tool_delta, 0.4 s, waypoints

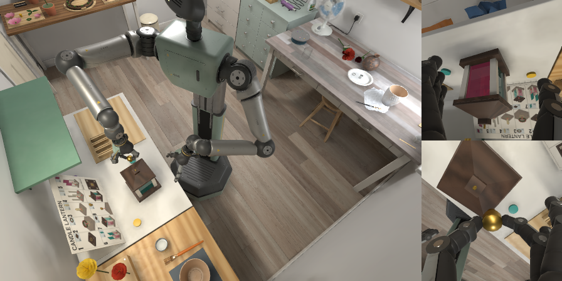R -378 1032 544, 0 100 -1, -99 0 11, 23, tips 0 -20 145, 23 78 145, 0 20 146, -23 78 145. L -164 1136 544, -48 86 -15, 24 -4 -97, 126, tips 0 76 145, 23 -74 147, 0 -74 147, -23 -74 147. Base. Camera 2105, 3 84 53, 100 -3 0

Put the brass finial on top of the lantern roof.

R536471510500498480485t500515494i500500500m500476490r500500500 L501501499i500500500m500500500r500500500 B500500500
